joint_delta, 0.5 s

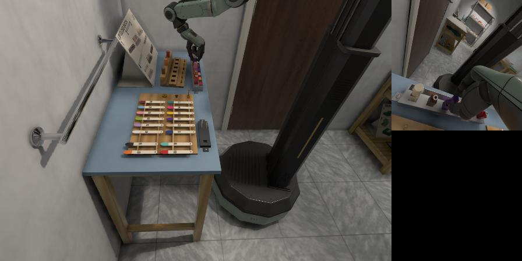R joints 19 36 38 -11 -109 163, 510 -206 862, 0 -1 -100, -100 3 0, 7, tips 20 38 149, 21 75 151, 8 54 76, -13 51 68. Torso joints 816. Base. Camera 328 938 1415, 9 -71 -69, -98 -18 6

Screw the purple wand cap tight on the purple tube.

R452407664364505242505t500497500i500504499m500500499r500501500 B500500500
